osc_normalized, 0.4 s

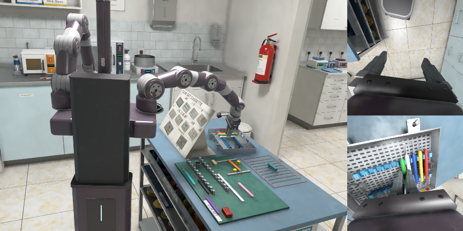R 360 -675 54, 30 4 -95, 95 11 30, 11. L 386 148 199, 0 0 -100, 0 100 0, 94. Base. Camera -1230 -185 776, 93 -9 -36, -7 -100 7

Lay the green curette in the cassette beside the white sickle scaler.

[0.005, 0.001, -0.016, 0.001, 0.001, 0.007, 1.00, 0.000, 0.000, 0.000, 0.000, 0.000, 0.000, -1.00, 0.000, 0.000, 0.000]
